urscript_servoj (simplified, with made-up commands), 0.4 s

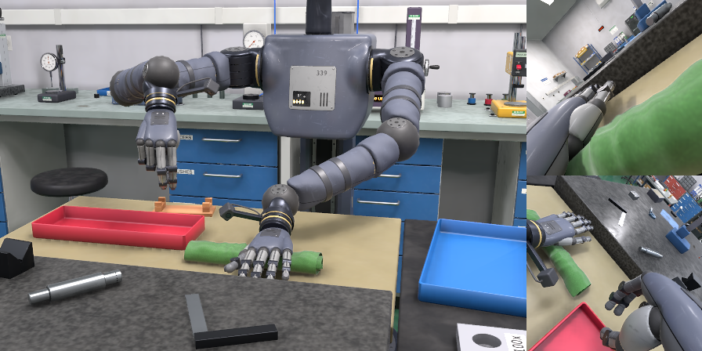R joints 82 39 -73 87 67 -68 26, 654 -163 931, 0 0 -100, 93 36 0, 23, tips 15 28 124, 24 65 125, 6 66 125, -10 41 66, -21 39 59. L joints 69 7 -92 51 2 -51 93, 784 58 769, 50 7 -86, -86 -12 -50, 30, tips 56 -104 74, 27 -143 97, 5 -153 102, -18 -144 98, -40 -122 85. Torso joints 599. Base. Camera 1682 349 1238, -92 -29 -26, -29 96 -1
right: servoj([1.4279, 0.6841, -1.2731, 1.5132, 1.1703, -1.1837, 0.4541])
right: rq_move(194)
right: set_thumb([0.015, 0.028, 0.124])
right: set_index([0.024, 0.065, 0.125])
right: set_middle([0.006, 0.066, 0.125])
right: set_ring([-0.010, 0.041, 0.066])
right: set_little([-0.021, 0.039, 0.059])
left: servoj([1.1972, 0.1236, -1.6003, 0.8851, 0.0366, -0.8887, 1.6270])
left: rq_move(176)
left: set_thumb([0.056, -0.104, 0.074])
left: set_index([0.027, -0.143, 0.097])
left: set_middle([0.005, -0.153, 0.102])
left: set_ring([-0.018, -0.144, 0.098])
left: set_little([-0.040, -0.122, 0.085])
set_torso([0.599])
set_base([0.000, 0.000, 0.0000])

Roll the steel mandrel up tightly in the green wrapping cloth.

right: servoj([1.4291, 0.6450, -1.2810, 1.4934, 1.1372, -1.1908, 0.5017])
right: rq_move(118)
right: set_thumb([0.015, 0.012, 0.124])
right: set_index([0.024, 0.081, 0.125])
right: set_middle([0.006, 0.082, 0.125])
right: set_little([-0.021, 0.040, 0.059])
left: servoj([1.2150, 0.1441, -1.5884, 0.9318, 0.0494, -0.9154, 1.6056])
left: rq_move(177)
left: set_thumb([0.056, -0.103, 0.074])
left: set_little([-0.040, -0.123, 0.085])
set_base([0.000, 0.000, -0.0004])
